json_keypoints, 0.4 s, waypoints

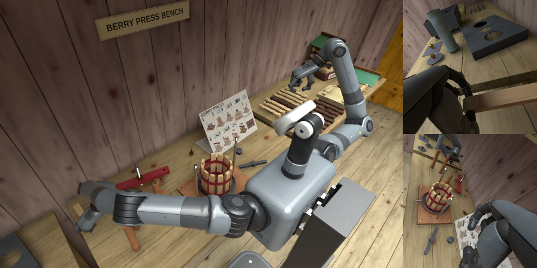R 305 -441 481, 1 0 -100, 62 78 0, 16, tips 17 24 107, 26 69 109, 6 44 75, -13 41 67. L 593 560 79, 26 4 -96, 31 -95 4, 10, tips 16 -27 108, 25 -63 109, 6 -45 64, -14 -42 56. Base. Camera -131 520 1057, 58 -49 -66, -66 -76 -1
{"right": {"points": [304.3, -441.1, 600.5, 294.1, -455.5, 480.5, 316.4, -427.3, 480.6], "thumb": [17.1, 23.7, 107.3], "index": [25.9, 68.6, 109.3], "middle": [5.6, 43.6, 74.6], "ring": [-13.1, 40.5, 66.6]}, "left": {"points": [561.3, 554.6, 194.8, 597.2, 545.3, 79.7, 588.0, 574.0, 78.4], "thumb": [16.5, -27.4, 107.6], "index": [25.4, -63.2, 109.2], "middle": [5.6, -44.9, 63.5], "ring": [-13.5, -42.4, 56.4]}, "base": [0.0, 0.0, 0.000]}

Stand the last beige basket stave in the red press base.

{"right": {"points": [304.1, -440.9, 601.3, 293.9, -455.3, 481.2, 316.2, -427.1, 481.3], "thumb": [17.0, 23.6, 107.3], "index": [26.0, 68.5, 109.3], "middle": [5.6, 43.7, 74.7], "ring": [-13.2, 40.6, 66.1]}, "left": {"points": [568.7, 484.8, 289.3, 617.7, 452.8, 184.1, 612.5, 471.1, 178.0], "thumb": [19.2, -40.9, 101.5], "index": [24.4, -48.0, 100.9], "middle": [5.6, -44.5, 63.6], "ring": [-13.3, -41.6, 56.8]}}
